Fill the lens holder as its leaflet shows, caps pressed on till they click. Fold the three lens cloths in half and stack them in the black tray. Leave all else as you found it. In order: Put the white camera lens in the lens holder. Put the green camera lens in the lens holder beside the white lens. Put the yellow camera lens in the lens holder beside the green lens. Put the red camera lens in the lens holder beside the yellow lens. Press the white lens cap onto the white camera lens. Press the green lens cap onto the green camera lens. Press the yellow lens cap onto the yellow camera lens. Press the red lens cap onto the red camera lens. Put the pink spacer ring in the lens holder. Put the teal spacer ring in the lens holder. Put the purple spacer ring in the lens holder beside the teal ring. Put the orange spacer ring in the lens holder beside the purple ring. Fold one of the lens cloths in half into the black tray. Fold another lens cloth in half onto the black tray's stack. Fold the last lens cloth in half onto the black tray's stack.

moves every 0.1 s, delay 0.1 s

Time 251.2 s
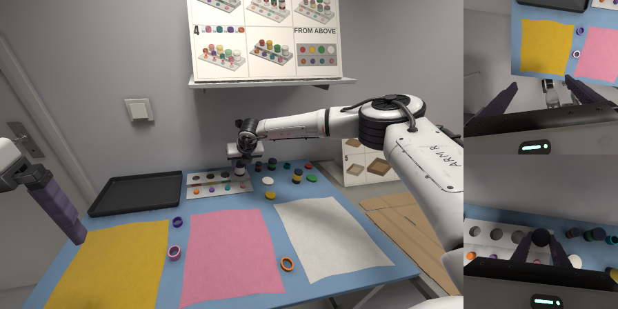C532 R511614396492587549599500516044e575533322 L425570281500600500591500542128e382515220 E475532

R500504500
R500502500
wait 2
R500503500500500500511
hold
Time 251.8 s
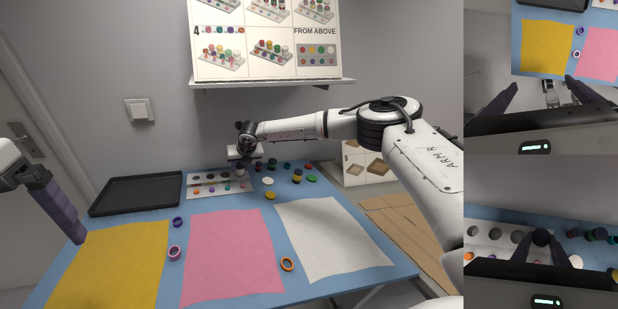C532 R511616397492587549599500516044e574534322 L425570281500600500591500542128e382515220 E475532

hold
hold
hold
hold
R500494500
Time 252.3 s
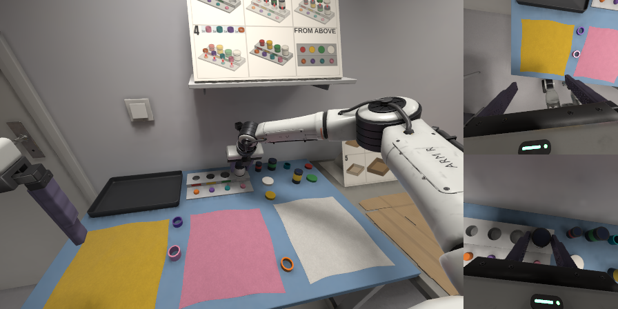C532 R511616397492587549599500516055e574534322 L425570281500600500591500542128e382515220 E475532

R501486500
R500479500
R500478500
R500483500
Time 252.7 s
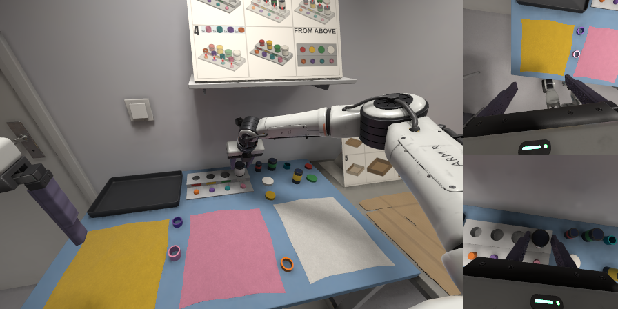C532 R511610397492586550599500516055e575531321 L425570281500600500591500542128e382515220 E475532

R500492500
R500498500
hold
hold
R506497500
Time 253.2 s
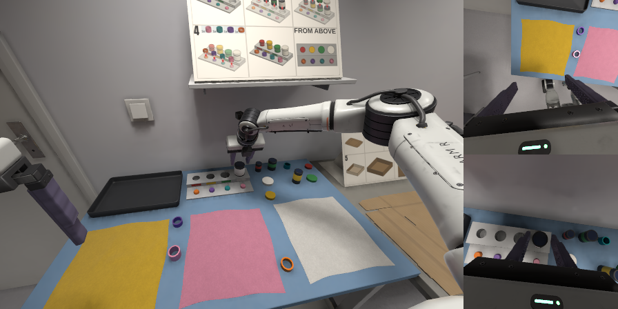C532 R511607397492587549599500516055e576530321 L425570281500600500591500542128e382515220 E475532

R513495501
R523495506
R531497510
R536499514e520502494
